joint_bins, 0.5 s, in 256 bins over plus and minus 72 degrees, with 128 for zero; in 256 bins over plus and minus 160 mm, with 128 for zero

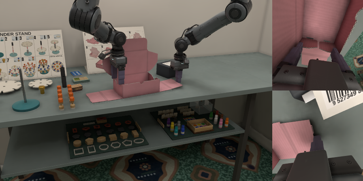R joints -1 25 -25 72 -38 -54 62, 327 -273 22, 0 0 -100, -4 -100 0, 0. L joints 8 15 -40 78 -47 -68 -8, 344 97 83, 1 0 -100, -100 3 -1, 85. Torso joints 704. Base. Camera -798 576 522, 82 -42 -38, -45 -89 1

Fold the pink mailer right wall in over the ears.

122 128 152 134 95 147 135 1 128 128 128 128 128 128 128 232 128 128 128 128
